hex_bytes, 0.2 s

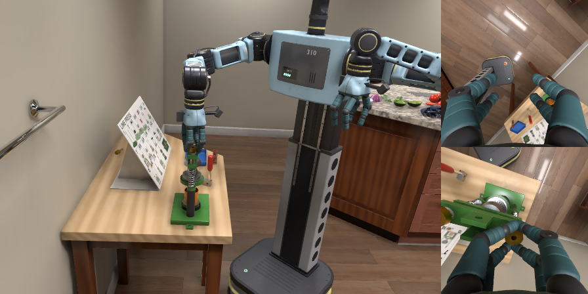R -60 426 991, 0 100 0, 34 0 -94, 0, tips 21 0 126, 19 7 132, -19 0 127, -19 -8 132. L 383 290 932, 1 100 1, -80 1 -60, 54, tips 18 35 131, 19 -35 131, -19 -36 131, -19 35 131. Base. Camera 1455, 2 39 92, 100 -6 0

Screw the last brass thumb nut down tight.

800800800800800800F157FF6C88798009B78FB8009998D7800646901800800800800800800845800800800800800800800800800800800800800800800
